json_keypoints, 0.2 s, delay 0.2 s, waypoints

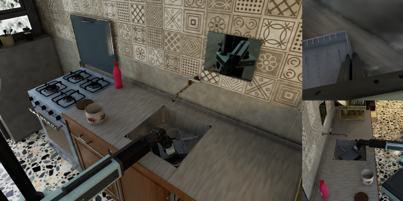R 718 432 758, 48 1 -88, 3 -100 1, 3. Camera 486 -444 1816, 7 82 -57, 99 -11 -4
{"arm": {"points": [660.1, 431.0, 863.3, 717.7, 443.7, 758.2, 718.5, 420.9, 758.3]}}

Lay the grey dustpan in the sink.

{"arm": {"points": [659.8, 429.0, 863.5, 716.7, 458.7, 758.7, 718.4, 405.9, 758.0]}}
